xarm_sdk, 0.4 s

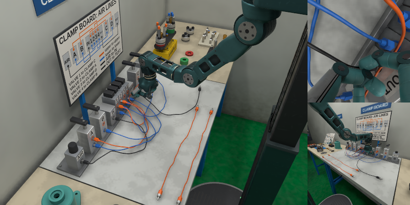R 572 -123 34, 49 5 -87, 87 1 49, 15, tips 0 29 105, 8 5 129, -8 5 129. Base. Camera 29 923 973, 31 -71 -64, -92 -40 0
arm.set_servo_cartesian([572.2, -122.7, 34.4, 150.8, -2.1, 91.9])
arm.set_gripper_position(89)
arm.move_thumb(0.0, 28.6, 104.7)
arm.move_index(8.3, 4.8, 129.2)
arm.move_middle(-8.5, 4.9, 129.4)
base.move(0.0, 0.0, 0.0)

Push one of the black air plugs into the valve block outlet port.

arm.set_servo_cartesian([571.3, -122.1, 35.8, 151.0, -2.0, 92.0])
arm.set_gripper_position(4)
arm.move_thumb(0.0, 28.6, 103.8)
arm.move_index(-0.9, -0.8, 122.1)
arm.move_middle(0.5, -0.5, 122.2)
base.move(0.7, 0.0, 0.0)
